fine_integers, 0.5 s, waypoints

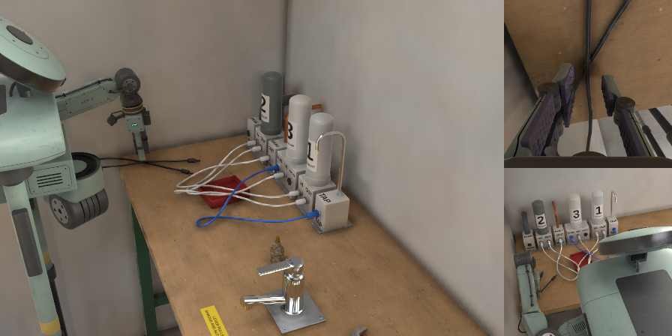R 454 368 47, 8 -1 -100, -23 -97 -1, 30. Base. Camera 194 -1270 949, 31 80 -51, 93 -36 1
45379,36752,4716,31131,-3662,1345,3047,0,0,0

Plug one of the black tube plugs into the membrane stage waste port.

59287,33206,6477,30002,-7422,2619,2991,5,-17,-1
